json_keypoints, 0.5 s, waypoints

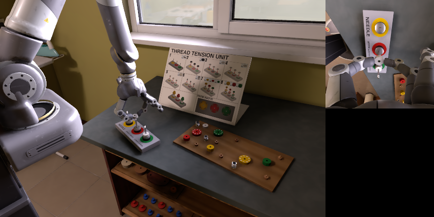R 431 74 857, 0 0 -100, 99 -13 0, 21, tips 0 -25 157, 30 111 168, 0 20 160, -30 110 168. Camera -31 -678 1406, 54 66 -51, 74 -67 -9
{"arm": {"points": [430.8, 73.6, 977.2, 410.2, 76.3, 857.3, 450.9, 71.0, 857.2], "thumb": [0.0, -24.7, 157.3], "index": [30.3, 110.6, 168.0], "middle": [0.0, 19.7, 159.7], "ring": [-30.3, 110.2, 167.6]}}

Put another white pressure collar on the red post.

{"arm": {"points": [431.0, 73.2, 949.7, 412.2, 75.6, 829.7, 449.4, 70.8, 829.6], "thumb": [0.0, -23.3, 156.8], "index": [30.3, 110.9, 167.5], "middle": [0.0, 17.4, 158.9], "ring": [-30.3, 110.2, 167.5]}}
